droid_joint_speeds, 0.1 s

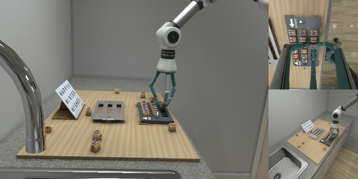R joints 31 121 -76 110 -73 43 39, 201 -591 52, 2 -1 -100, -59 80 -2, 21, tips 0 -18 199, 16 10 199, -12 7 198. Torso joints 463. Base. Camera 771 201 360, -46 -85 -25, -89 46 5

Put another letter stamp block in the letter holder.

[0.06, 0.04, -0.14, 0.05, -0.01, -0.21, -0.04, 0.97, 0.000, 0.000, 0.000, 0.000, 0.000, 0.000, 0.000, 0.000, 0.000, 0.000, 0.000, 0.000, 0.00]
